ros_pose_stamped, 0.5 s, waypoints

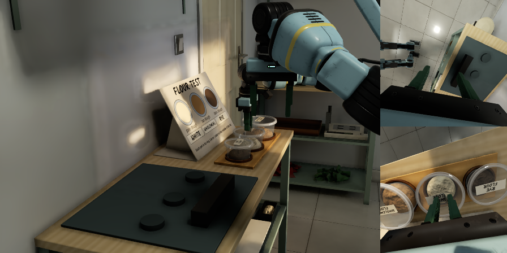R 619 -388 901, -1 0 -100, 20 98 0, 20. L 517 218 1122, 0 0 -100, 100 0 0, 66. Base. Camera 487 1179 1370, 22 -93 -28, -98 -22 -3
right_pose: {position: {x: 0.6195, y: -0.3876, z: 0.9007}, orientation: {x: -0.102, y: -0.995, z: 0.000, w: 0.006}}
right_gripper: {position: 0.0200}
left_pose: {position: {x: 0.5168, y: 0.2184, z: 1.1222}, orientation: {x: -0.706, y: -0.708, z: -0.002, w: 0.001}}
left_gripper: {position: 0.0659}
base: {forward: 0.0000, left: 0.0000, turn_left: 0.000}

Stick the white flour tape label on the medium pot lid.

right_pose: {position: {x: 0.6204, y: -0.3797, z: 0.8910}, orientation: {x: -0.102, y: -0.995, z: 0.000, w: 0.006}}
left_pose: {position: {x: 0.5168, y: 0.2182, z: 1.1223}, orientation: {x: -0.706, y: -0.708, z: -0.002, w: 0.001}}
base: {forward: 0.0000, left: 0.0002, turn_left: 0.000}
